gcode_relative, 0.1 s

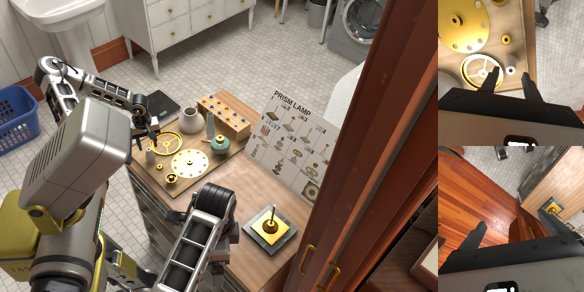R 388 -110 399, 0 0 -100, 0 100 0, 110. L 148 488 99, -1 0 -100, -96 -27 1, 48. Base. Camera 378 -453 1151, 3 66 -75, 100 -5 0

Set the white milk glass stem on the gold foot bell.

T2 G91 G1 X0.1 Y-0.1 Z-7.0
